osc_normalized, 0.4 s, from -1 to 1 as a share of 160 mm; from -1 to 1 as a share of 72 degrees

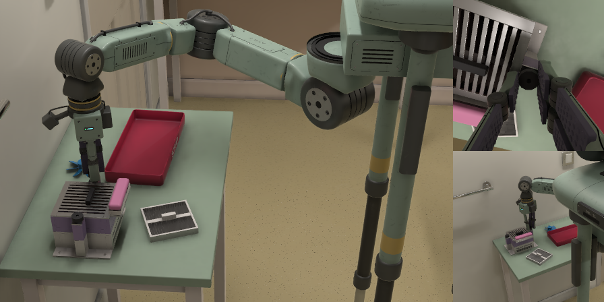R 712 73 843, -1 1 -100, 33 -95 -1, 20. Base. Camera 328 1284 1690, 8 -84 -54, -100 -9 0

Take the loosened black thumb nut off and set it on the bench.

[-0.004, 0.000, 0.004, -0.001, -0.001, 0.275, 0.75, 0.000, 0.000, 0.000]
